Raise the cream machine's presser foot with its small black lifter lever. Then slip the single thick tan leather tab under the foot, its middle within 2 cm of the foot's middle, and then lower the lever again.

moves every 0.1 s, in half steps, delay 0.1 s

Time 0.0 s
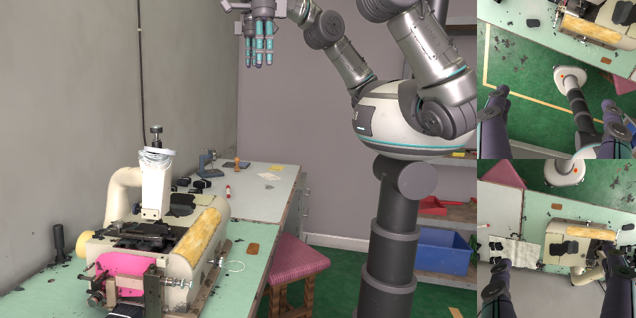C512 R507486469500600500502500400083t500450596i508549597m492549597e556463485 L509490393500600500498500600083t500550596i508451597m492451597e563459401

hold
R500504500 L500504500
R500514500e500514500 L500514500e500514500
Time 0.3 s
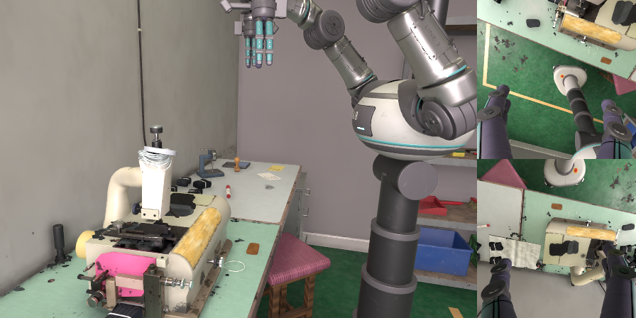C512 R507486469500600500502500400083t500450596i508549597m492549597e556463485 L509490393500600500498500600083t500550596i508451597m492451597e563459401

R502528500e500532500 L502528500e500532500
R502540500e502542500 L502540500e500542500
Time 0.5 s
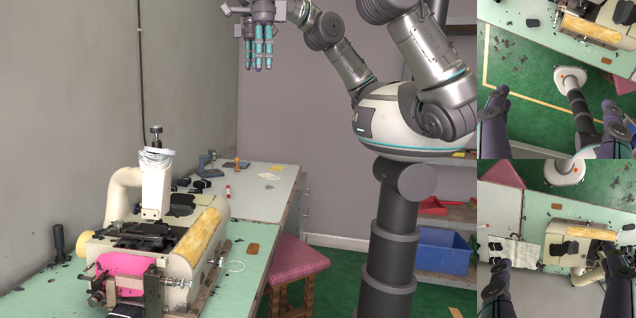C512 R507489469500600500502500400083t500450596i508549597m492549597e556464485 L509492393500600500498500600083t500550596i508451597m492451597e563460401

R502550500e504540503 L500550500e502542502
R500552500e504538503 L500552500e502540502
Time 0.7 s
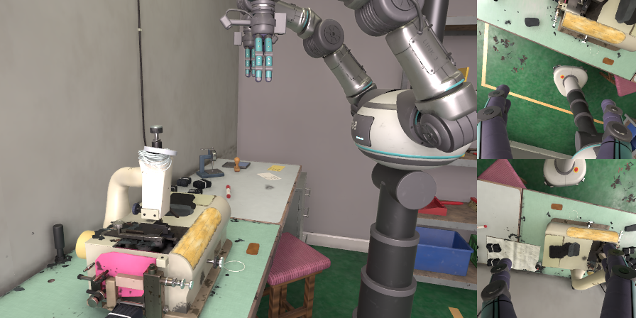C512 R507494469500600500502500400083t500450596i508549597m492549597e557468485 L509497393500600500498500600083t500550596i508451597m492451597e563465401

R500544500e502538502 L502544500e502538500
R500540500e500538500 L502538500e502538500
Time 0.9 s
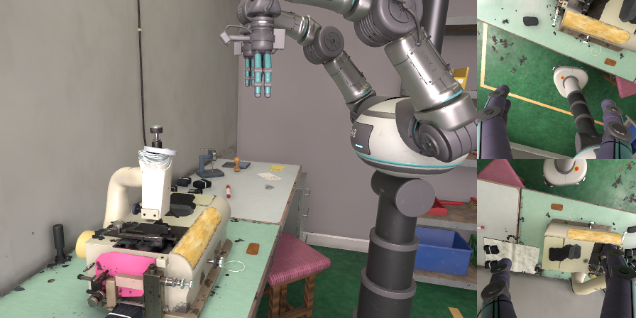C512 R507499469500600500502500400083t500450596i508549597m492549597e557472486 L509503393500600500498500600083t500550596i508451597m492451597e563469402

R502536500e500540500 L500536500e500540500
R502538500e500540500 L500538500e498542500
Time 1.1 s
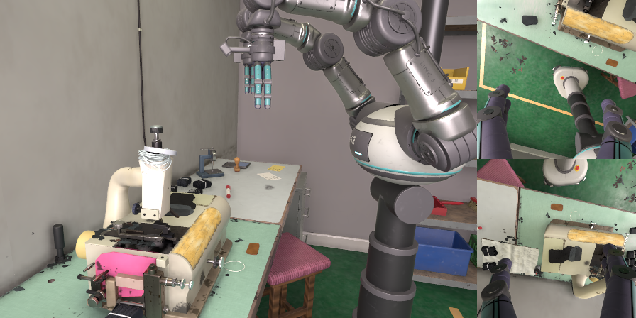C512 R507504469500600500502500400083t500450596i508549597m492549597e557477486 L509507393500600500498500600083t500550596i508451597m492451597e563473402

R500540500e500542500 L500540500e500542500
R500538500e498542500 L502538500e500540500
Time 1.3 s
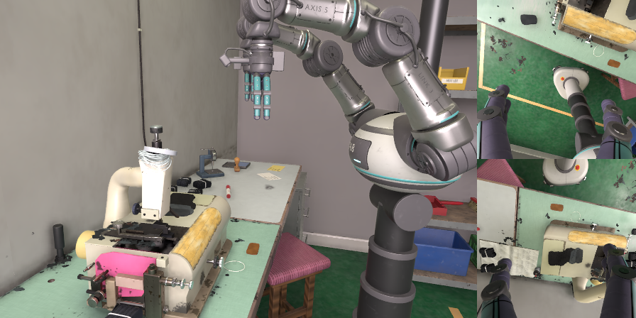C512 R507508469500600500502500400083t500450596i508549597m492549597e557481486 L509512393500600500498500600083t500550596i508451597m492451597e563478402

R500538500e500540500 L502538500e500540500
R502536500e500540498 L500536500e500540498
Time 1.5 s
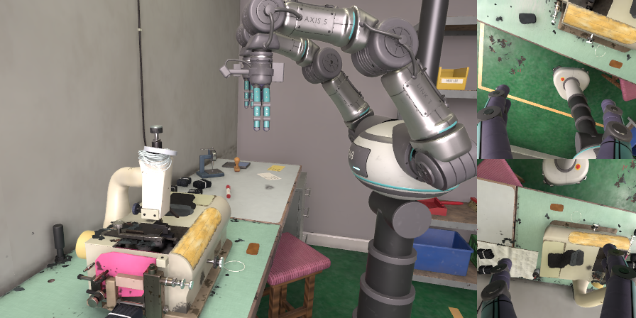C512 R507514469500600500502500400083t500450596i508549597m492549597e557488486 L509517393500600500498500600083t500550596i508451597m492451597e563485402

R502528498e497544495 L500528500e496542497
R500514498e495530495 L500514500e498528498
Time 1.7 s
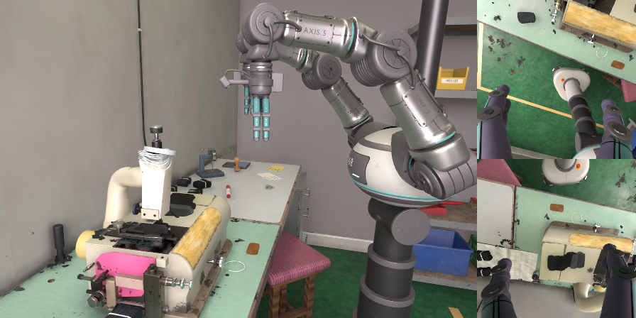C512 R507516469500600500502500400083t500450596i508549597m492549597e557490485 L509520393500600500498500600083t500550596i508451597m492451597e563487401

hold
hold
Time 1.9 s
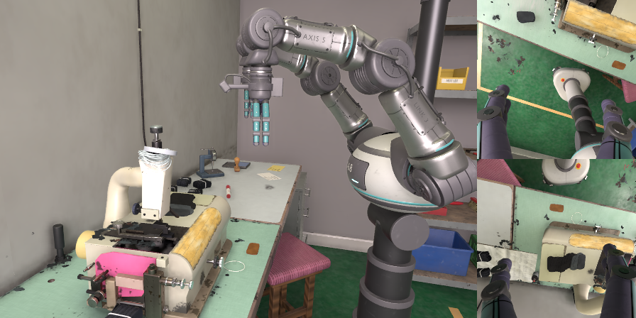C512 R507517469500600500502500400083t500450596i508549597m492549597e556494485 L509521393500600500498500600083t500550596i508451597m492451597e562491401

hold
hold
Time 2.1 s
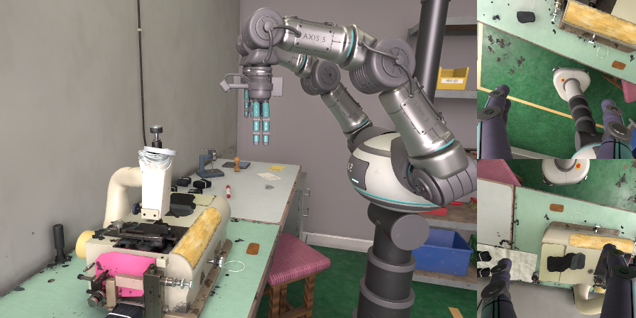C512 R507517469500600500502500400083t500450596i508549597m492549597e556494485 L509521393500600500498500600083t500550596i508451597m492451597e562491401

L497508504501502506500t500499500i500501500m500501500
L494518509501502515500t500493503i500506502m500506502
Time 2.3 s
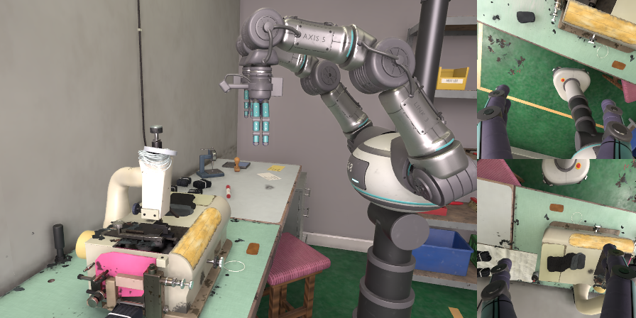C512 R507517469500600500502500400083t500450596i508549597m492549597e556494485 L509521393500600500498500600083t500550596i508451597m492451597e562490401

L491528516503504525500t500499500i500501500m500501500
L487536522504506531500t500497500i500504500m500504500
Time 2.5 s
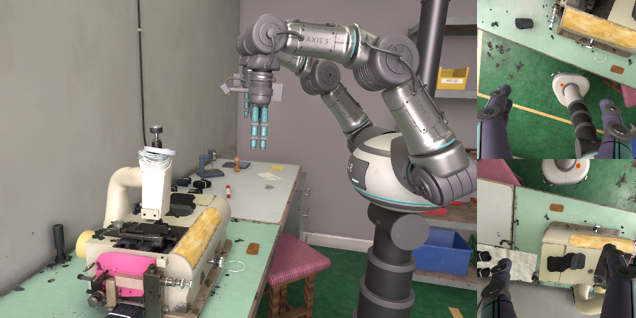C512 R507517469500600500502500400083t500450596i508549597m492549597e556494485 L508524394493600501499499600082t500547597i508453597m492453597e565489402

L487540524503506535500i500503499m500503499
L487540526503504537500t500496499i500505499m500505499
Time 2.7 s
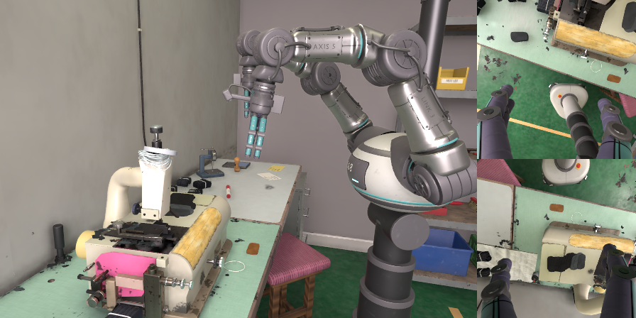C512 R507517469500600500502500400083t500450596i508549597m492549597e556494485 L506528397480598502502498600080t500546597i508455597m492455597e569487404

L485542525503504537500t500493499
L483544525503506537500t500495500i500505500m500505500
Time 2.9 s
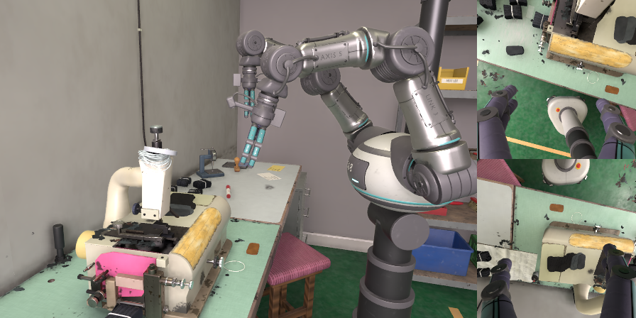C512 R507517469500600500502500400083t500450596i508549597m492549597e556494485 L504532400467594504504497600075t500544596i508458597m492458597e573485406

L483544523505506538500t500494500i500505500m500505500
L483542523505506538500t500493500i500507500m500507500
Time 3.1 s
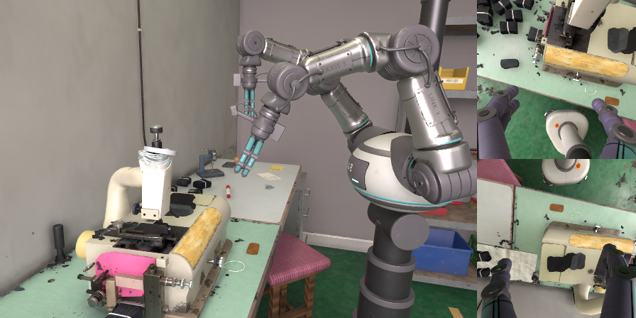C512 R507517469500600500502500400083t500450596i508549597m492549597e556494485 L502538403451587507507496600067t500540596i508461597m492461597e575484406

L483542525503506537500t500491500i500505500m500505500
L483542525502506539500t500492500i500506500m500506500
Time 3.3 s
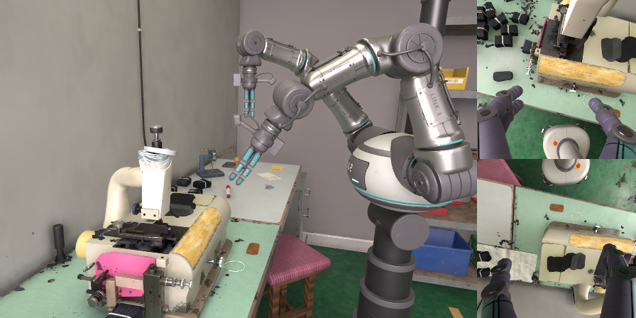C512 R507517469500600500502500400083t500450596i508549597m492549597e556494485 L500542405442581509510496599061t500536596i508464597m492464597e576484404

L483544523502506539500t500494500i500505500m500505500
L483544523503506537500t500495500i500506500m500506500
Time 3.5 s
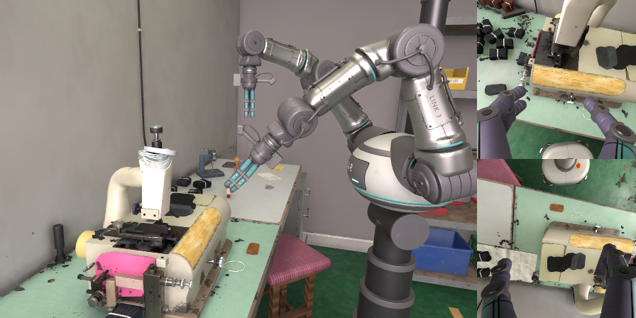C512 R507517469500600500502500400083t500450596i508549597m492549597e556494485 L498547408431572511513497599053t500531596i508467597m492467597e574484400

L483542523503506537500t500495500i500505500m500505500
L483542523505504538500t500494500i500506500m500506500
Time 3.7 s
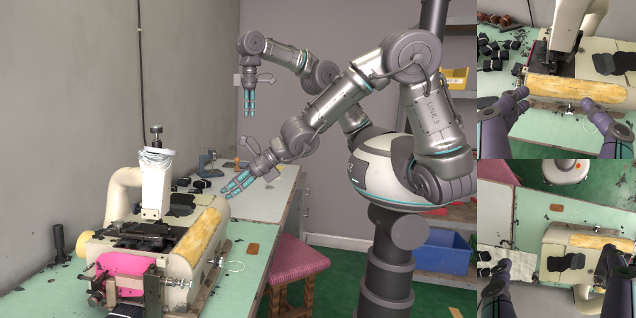C512 R507517469500600500502500400083t500450596i508549597m492549597e556494485 L496553411420559514516498599046t500528596i508471597m492471597e567488390

L483540523505504538500t500494500i500508500m500508500
L484536521504504533500i500506500m500506500
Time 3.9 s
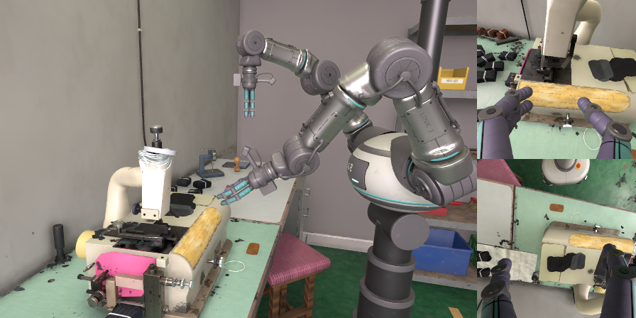C512 R507517469500600500502500400083t500450596i508549597m492549597e556494485 L495556413415550516517498598041t500525596i508473597m492473597e563491388

L489526516501504525500t500495500i500505500m500505500
L494518511501502516500t500495500i500505500m500505500
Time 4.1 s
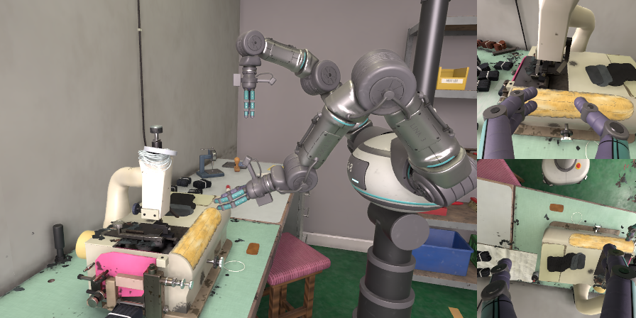C512 R507517469500600500502500400083t500450596i508549597m492549597e556494485 L493560416410540518519499598034t500523596i508477597m492477597e557497385

L497508505502502511500t500496499i500502500m500502500
Lt500488496i500509498m500509498
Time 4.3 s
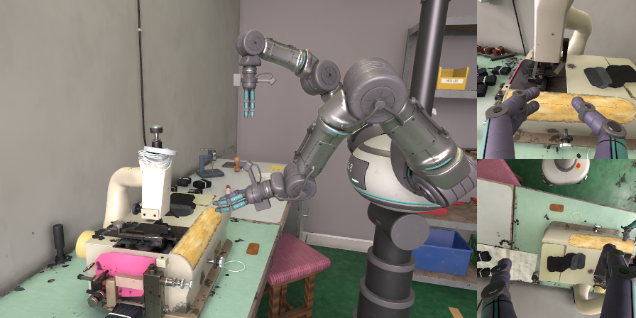C512 R507517469500600500502500400083t500450596i508549597m492549597e556494485 L492561417408535519520500598029t500520596i508479597m492479597e554500385

L500500498500500500500t500499500i500501500m500501500
Lt500498500i500502500m500502500
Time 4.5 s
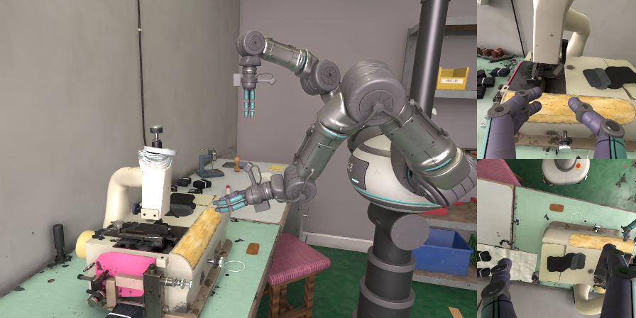C512 R507517469500600500502500400083t500450596i508549597m492549597e556494485 L492561417408534519521500598020t500514595i508483596m492483596e553501385

L498502502t500502502
L487512505500500502500t500499500
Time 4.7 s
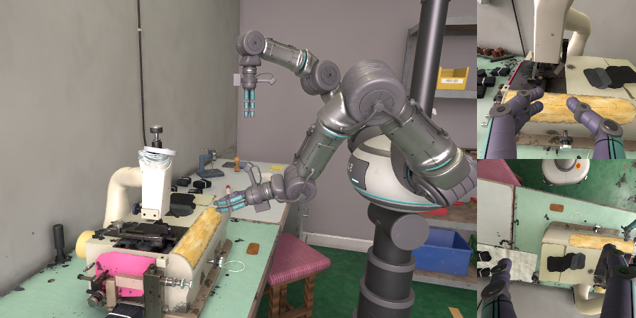C512 R507517469500600500502500400083t500450596i508549597m492549597e556494485 L492561417408534519520500598021t500515596i508483596m492483596e553501385

L471526511501500504500t500493498i500506499m500506499
L458542516503500507500t500497500i500502500m500502500
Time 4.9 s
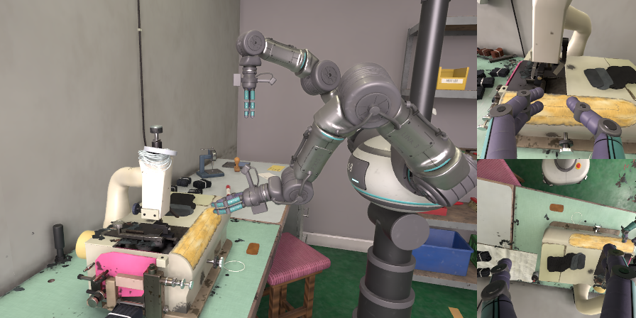C512 R507517469500600500502500400083t500450596i508549597m492549597e556494485 L490563417408533519520500598020t500515596i508483596m492483596e552502385

L449550520502498511500t500496500i500504500m500504500
L445548520500498508500t500498501i500504501m500504501
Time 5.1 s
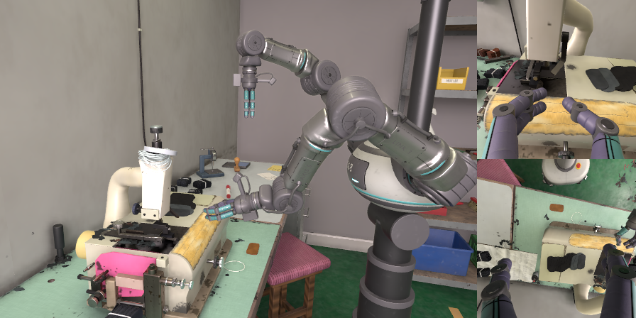C512 R507517469500600500502500400083t500450596i508549597m492549597e556494485 L483570420406529519520500598014t500511595i508486596m492486596e545512388

L445540518501500506500t500497501
L450526514501500504500i500504500m500504500
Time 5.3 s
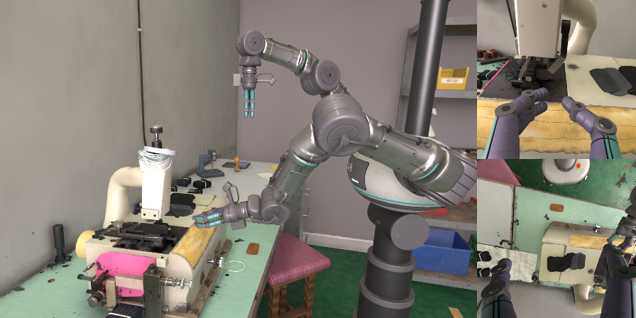C512 R507517469500600500502500400083t500450596i508549597m492549597e556494485 L477574422406527519520500598010t500510596i508488597m492488597e542518391

L453512513t500497499
L459504510t500489495i500509497m500509497
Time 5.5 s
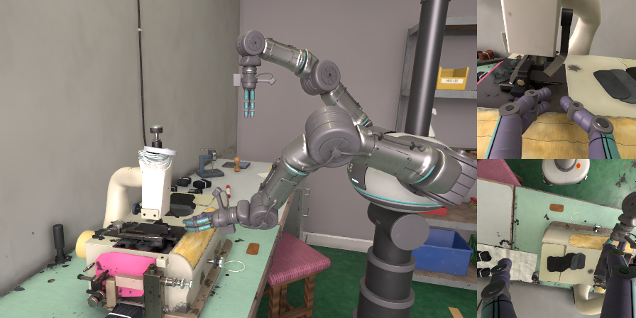C512 R507517469500600500502500400083t500450596i508549597m492549597e556494485 L473576423405526519519500598008t500509596i508490597m492490597e541520392

L470500506t500499500i500503500m500503500
L485496503t500495498i500504498m500504498
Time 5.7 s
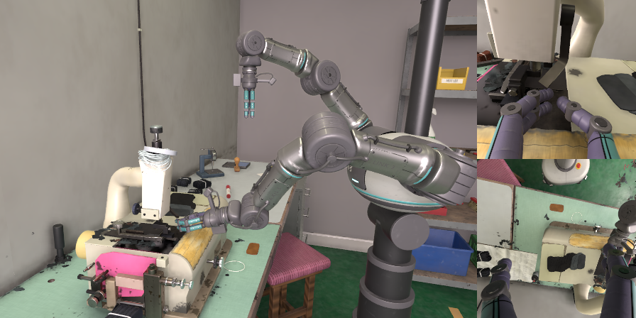C512 R507517469500600500502500400083t500450596i508549597m492549597e556494485 L468576424405526519519500598000t500503594i508494596m492494596e539524394

L498490500t500505502i500498501m500498501
L509486498
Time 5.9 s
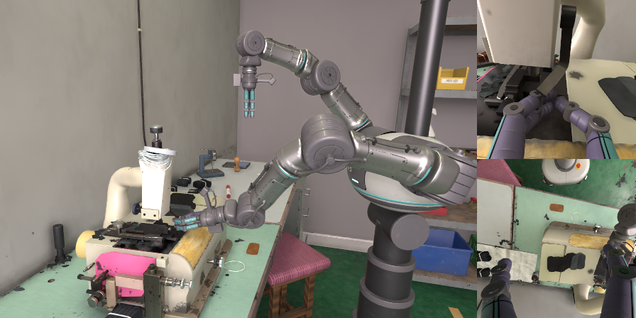C512 R507517469500600500502500400083t500450596i508549597m492549597e556494485 L468576424405526519520500598000t500504594i508494596m492494595e539524395

L517482497
L521478496i500500501
